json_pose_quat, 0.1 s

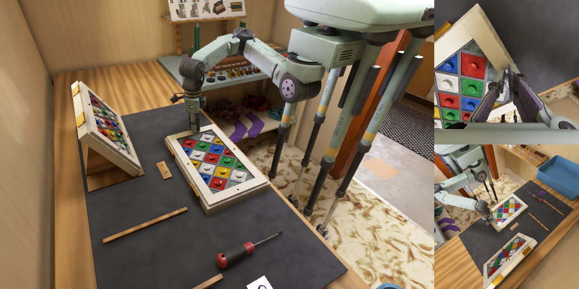R 575 -175 68, 0 0 -100, -52 -86 0, 7. Base. Camera 887 592 622, -38 -69 -61, -89 46 3
{"arm": {"position": [0.575, -0.175, 0.068], "rotation": [0.002, -0.963, 0.269, 0.000], "gripper": 0.007}, "base": [0.000, 0.000, 0.000]}

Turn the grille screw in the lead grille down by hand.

{"arm": {"position": [0.578, -0.173, 0.067], "rotation": [0.000, -0.863, 0.505, 0.004], "gripper": 0.000}}
